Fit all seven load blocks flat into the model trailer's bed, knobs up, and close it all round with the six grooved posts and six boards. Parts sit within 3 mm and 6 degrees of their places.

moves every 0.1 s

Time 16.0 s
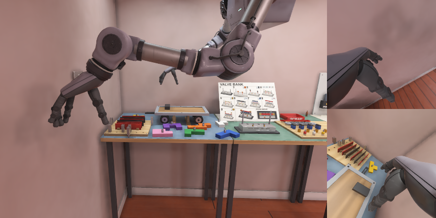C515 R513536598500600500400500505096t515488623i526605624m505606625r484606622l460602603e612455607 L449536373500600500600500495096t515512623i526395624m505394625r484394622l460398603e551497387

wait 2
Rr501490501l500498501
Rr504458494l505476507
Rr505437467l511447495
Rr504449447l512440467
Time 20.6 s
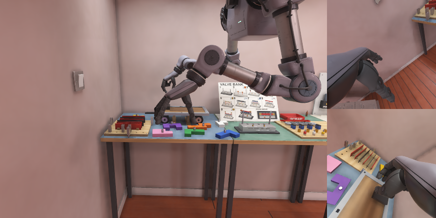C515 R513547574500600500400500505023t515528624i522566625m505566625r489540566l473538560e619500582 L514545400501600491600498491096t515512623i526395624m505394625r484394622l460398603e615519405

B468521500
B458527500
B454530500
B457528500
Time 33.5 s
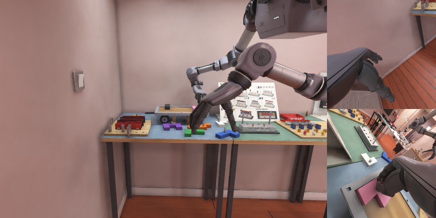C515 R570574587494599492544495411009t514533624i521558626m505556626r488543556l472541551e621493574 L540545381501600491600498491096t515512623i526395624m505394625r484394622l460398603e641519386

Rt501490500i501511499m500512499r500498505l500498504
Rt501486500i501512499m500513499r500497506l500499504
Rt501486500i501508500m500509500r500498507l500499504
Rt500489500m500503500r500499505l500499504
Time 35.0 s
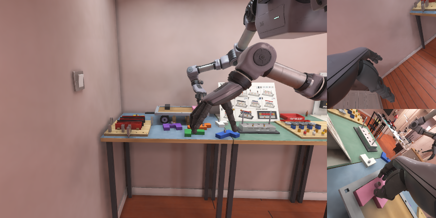C515 R570571586494599492544496410034t515521625i523570626m505569625r489540566l473538559e622492575 L540545381501600491600498491096t515512623i526395624m505394625r484394622l460398603e641519386

R499474491500505500500t500506500
R499477480500508499500t500506500m500497500
R498489470501512498500t500505499i500497499m500498499
R497501461501515498500t500502500i500500499m500499500
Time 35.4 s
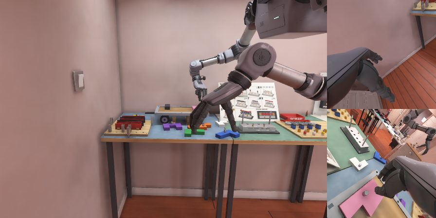C515 R569564577495600495531497405023t515528624i522565625m505566625r489540566l473538559e630482581 L540545381501600491600498491096t515512623i526395624m505394625r484394622l460398603e641519386

R497511456501517498500
R497516454501519498500i500501500
R497517454501519499500
R497518454501518499500
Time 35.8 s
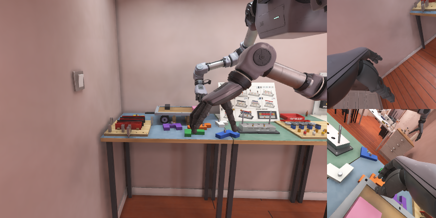C515 R568570558497600499504499400023t515528625i522566625m505566626r489540566l473538559e637487577 L540545381501600490600498491096t515512623i526395624m505394625r484394622l460398603e641519386

R496522453501518498500
R496526458501517498500
R497529469500513499500
R498527481500508499500
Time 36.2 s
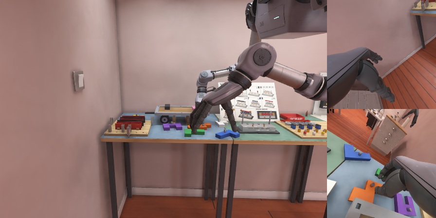C515 R567582542500600499482499402023t515528625i522566625m505566626r489540566l473538559e642502561 L540545381501600490600498491096t515512623i526395624m505394625r484394622l460398603e641519386

R499522490
R500514497501501500500
R500505500
hold
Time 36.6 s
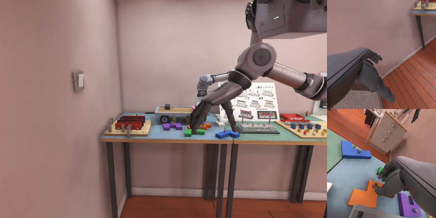C515 R567587540500600500480500402023t515528625i522566625m505566626r489540566l473538559e641507554 L540545381501600491600498491096t515512623i526395624m505394625r484394622l460398603e641519386

R500500500
hold
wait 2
R500505499
R501510499499500500500
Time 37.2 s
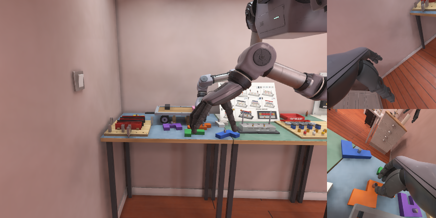C515 R567588540500600500480500402023t515528625i522566625m505566626r489540566l473538559e641508553 L540545381501600491600498491096t515512623i526395624m505394625r484394622l460398603e641519386

R501514499
R500515500
R500514500
R500510500
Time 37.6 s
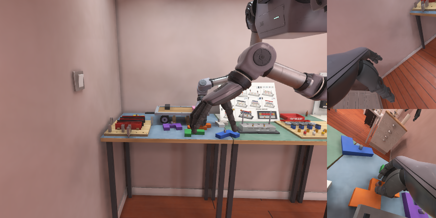C515 R567594540500600499480499402023t515528625i522566625m505566626r489540566l473538559e639510550 L540545381501600490600498491096t515512623i526395624m505394625r484394622l460398603e641519386

hold
R500502500
hold
Rt500505500i500498501m500496500
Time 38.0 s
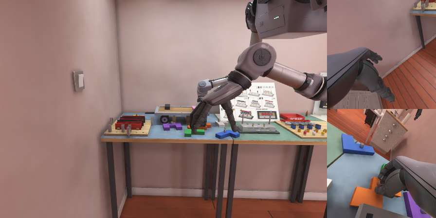C515 R567595540500600500480500402023t515528625i522566625m505566626r489540566l473538559e639511549 L540545381501600491600498491096t515512623i526395624m505394625r484394622l460398603e641519386

Rt500506500i500497501m500494500
Rt500506499i500496500
Rt500506500i499493500m500494500
Rt500505500i499494500m500494500
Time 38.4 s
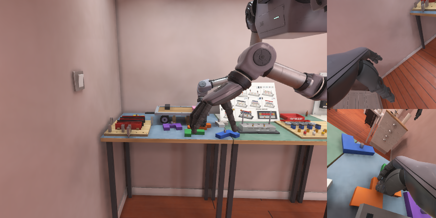C515 R567595540500600500480500402010t515534625i522560626m505558626r489540566l473538559e639511549 L540545381501600491600498491096t515512623i526395624m505394625r484394622l460398603e641519386

Rt500499500i499494500m500494500
Ri499493499m500499499
Rt500507498i500497499m500497498
Rt501517495i500495498m500494497r500500498l500500499
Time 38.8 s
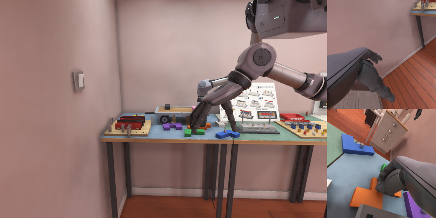C515 R567595540500600500480500402007t515534625i521556626m505556625r489540566l473538559e639511549 L540545381501600491600498491096t515512623i526395624m505394625r484394622l460398603e641519386

Rt502524492i499493496m500491496r500500497l500500497
Rt502518494i499493497m500492496
Rt502516495r500500497
Ri499492497r500500497l500500498
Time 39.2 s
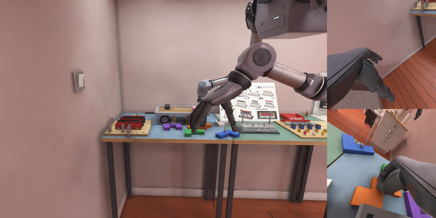C515 R567595540500600500480500402005t515536624i521557625m505556625r489540562l473538556e639511549 L540545381501600491600498491096t515512623i526395624m505394625r484394622l460398603e641519386

Rt502517494m500491496l500500498
Rr500500497l500500498
R499496499t502518494i499491497l500501498
R499490497r500501497l500501498
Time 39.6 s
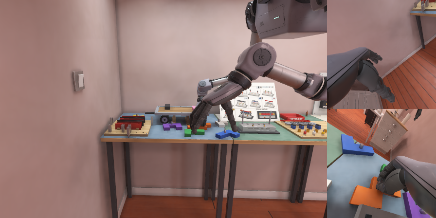C515 R567594540500600500480500402005t515536624i521557625m505556626r489540559l473539553e639511549 L540545381501600491600498491096t515512623i526395624m505394625r484394622l460398603e641519386

R498482494t502518493m500490495l500501498
R496475491r500501498l500501498
R494469488
R492465487t502520492i499490496m500489495r500501499l500501499
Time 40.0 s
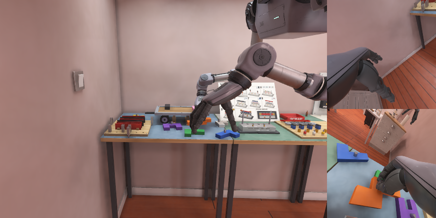C515 R565582535500600500480500402005t515536624i521557625m505556626r488541557l472540551e642509552 L540545381501600491600498491096t515512623i526395624m505394625r484394622l460398603e641519386

R492469488t502522492i499489496
R494477491r500501499
R497486494m500488494
R499494498
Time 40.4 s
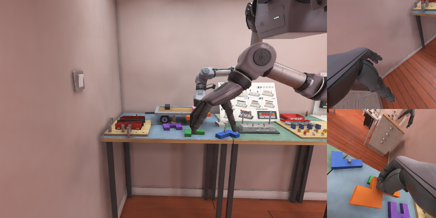C515 R563574532500600500480500402005t515537624i521557625m505556626r488543556l472540551e642507554 L540545381501600491600498491096t515512623i526395624m505394625r484394622l460398603e641519386

hold
hold
hold
R497494502500501501500
R492488506
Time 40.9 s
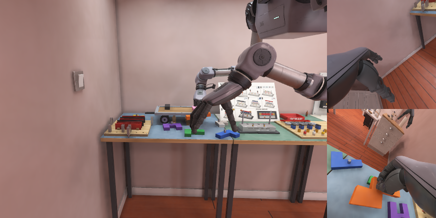C515 R562573532500600499480499402005t515537625i521557625m505556626r488543556l472540551e642506555 L540545381501600490600498491096t515512623i526395624m505394625r484394622l460398603e641519386

R483486515
R474489523500502501500
R465492530501503501500
R461495534501503501500
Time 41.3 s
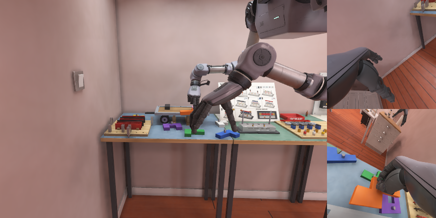C515 R552568542499600500477500403005t515537625i521557625m505556626r488543556l472540551e634504561 L540545381501600491600498491096t515512623i526395624m505394625r484394622l460398603e641519386

R459497535500502501500
R459497537501503502500
R460497536501503502500
R462497534501503501500
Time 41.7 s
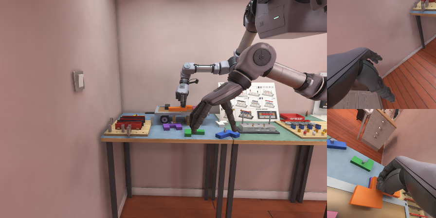C515 R535567557497600500473499404005t515537625i521557625m505556626r488543556l472540551e616504562 L540545381501600490600498491096t515512623i526395624m505394625r484394622l460398603e641519386

R464497530501502501500
R469498526501502501500
R478499519
R486499513502501501500
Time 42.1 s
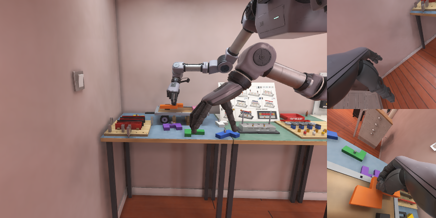C515 R522567568496600500471499404005t515537625i521557625m505556626r488543556l472540551e599502560 L540545381501600490600498491096t515512623i526395624m505394625r484394622l460398603e641519386

R493499506
hold
hold
hold
hold
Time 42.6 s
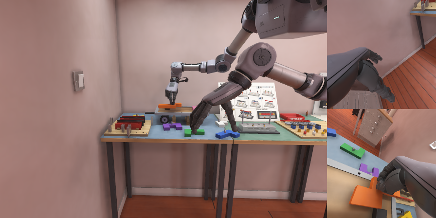C515 R520566570495600502470500405005t515537625i521557625m505556626r488543556l472540551e597502560 L540545381501600491600498491096t515512623i526395624m505394625r484394622l460398603e641519386

R500502500
R500504499
R500505499499499500500
R500505500
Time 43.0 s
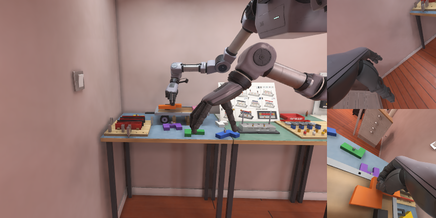C515 R520568570495600501471500404005t515537625i521557625m505556626r488543556l472540551e596502559 L540545381501600490600498491096t515512623i526395624m505394625r484394622l460398603e641519386

R500506500
R500508500
R500509500
R499509500
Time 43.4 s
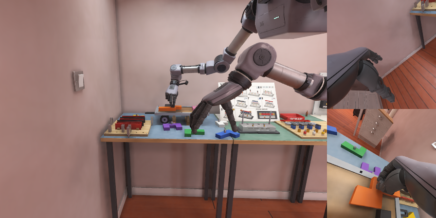C515 R520571570495600501471499404005t515537625i521557625m505556626r488543556l472540551e594502558 L540545381501600490600498491096t515512623i526395624m505394625r484394622l460398603e641519386

R499508500
R499506500
R500503500
hold
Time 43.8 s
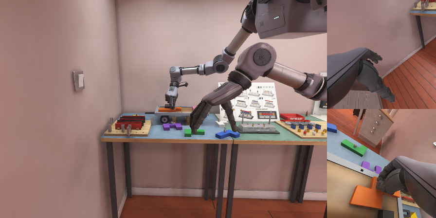C515 R520574570495600501471499404005t515537625i521557625m505556626r488543556l472540551e593502557 L540545381501600491600498491096t515512623i526395624m505394625r484394622l460398603e641519386

hold
Rt501511496i500494498m500494497
Rt500501500i500500501m500499500
Rt500499500i500501500m500501500
hold
R500501500t500500499i500501499m500501499
Rt500499500i500501500
Rt500495500i500505500m500505500r500500501
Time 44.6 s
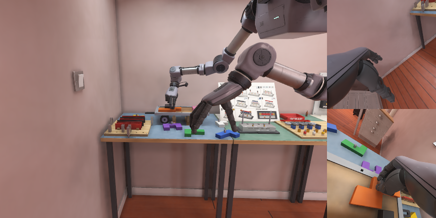C515 R520574569495600501471499404009t515534624i521558625m505559626r488543556l472540551e593503557 L540545381501600491600498491096t515512623i526395624m505394625r484394622l460398603e641519386

Rt500491500i501509500m500509500r500498505l500499504
Rt500487499i501514499m500511499r500499505l501497505
Rt500488499i501513499m500507499r500499505l501498506
Rt500491500i501506500m500503500r500499505l500499504
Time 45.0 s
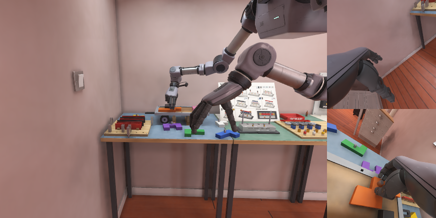C515 R520574569495600501471499404032t515523624i523571625m505569625r488541561l473538556e593503557 L540545381501600491600498491096t515512623i526395624m505394625r484394622l460398603e641519386

Rt500499500i500499500r500499505l500500503
Rt500503500i500496500l500500502
Rt500505500i500497500
hold
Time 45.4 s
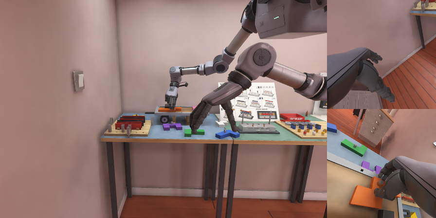C515 R520574569495600501471499404032t515523624i523570625m505570625r489540566l473538559e593503557 L540545381501600491600498491096t515512623i526395624m505394625r484394622l460398603e641519386

hold
hold
R501493499500499500500
R503486497m500498500
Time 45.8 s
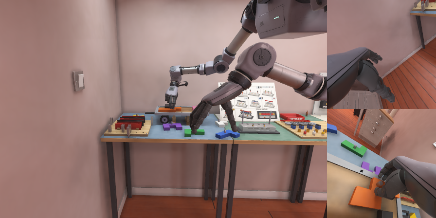C515 R520572569495600501472499404030t515524624i523570625m505570625r489540566l473538559e593503557 L540545381501600491600498491096t515512623i526395624m505394625r484394622l460398603e641519386

R511482493500497500500t500503501i500496501m500496500
R520484486500495500500
R529492477500493499500t500501500i500499500
R536501471499491499500t500502500i500499500
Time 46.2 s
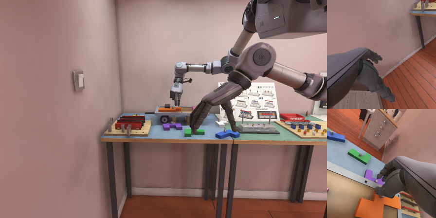C515 R529567562496600501480500402025t515527625i522567626m505566625r489540566l473538559e606504560 L540545381501600491600498491096t515512623i526395624m505394625r484394622l460398603e641519386

R540507468499490499500
R541509469499490499500t500501500i500499500
R542510468499490499500
R542511468499490499500
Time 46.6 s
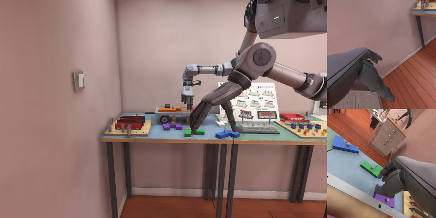C515 R547571548496600500495500400023t515528625i522566626m505566625r489540566l473538559e622506560 L540545381501600491600498491096t515512623i526395624m505394625r484394622l460398603e641519386

R541511468500490499500
R540510468500490499500
R541510468500490498500
R540510468500490498500
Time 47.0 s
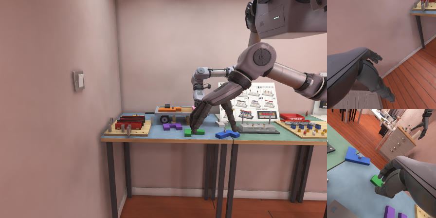C515 R565575534498600500509501400023t515528625i522566626m505566625r489540566l473538559e636509554 L540545381501600491600498491096t515512623i526395624m505394625r484394622l460398603e641519386

R539510468499490499500
R540510468499490499500
R541510468500490499500
R539511469501491499500
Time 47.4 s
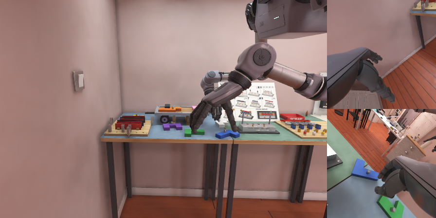C515 R582579520499600500524500403023t515528625i522566626m505566625r489540566l473538559e649512540 L540545381501600491600498491096t515512623i526395624m505394625r484394622l460398603e641519386

R534513473500492499500
R527515479500493499500
R518515487
R509513492500498499500
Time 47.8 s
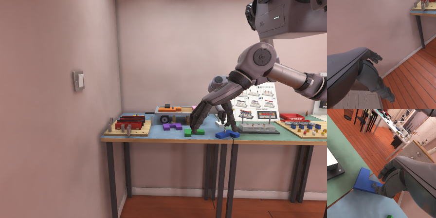C515 R592586512500600500532500405023t515528625i522566626m505566625r489540566l473538559e657514525 L540545381501600490600498491096t515512623i526395624m505394625r484394622l460398603e641519386

R503507498
R500503500
hold
hold
hold
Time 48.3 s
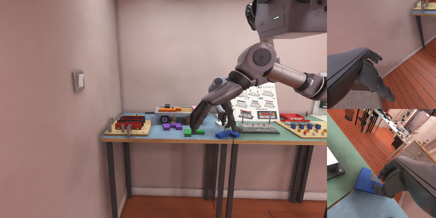C515 R593587512500600500533500405023t515528625i522566626m505566625r489540566l473538559e656514523 L540545381501600491600498491096t515512623i526395624m505394625r484394622l460398603e641519386

R500504500
R500509500500501500500
R500514499
R500515500
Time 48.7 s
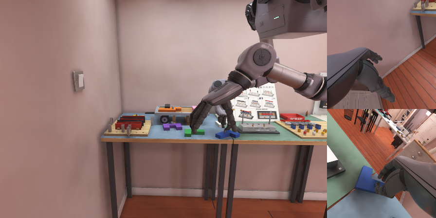C515 R593591512500600500532500405023t515528625i522566626m505566625r489540566l473538559e655515522 L540545381501600490600498491096t515512623i526395624m505394625r484394622l460398603e641519386

R500513500
R500510501
R500505500
hold
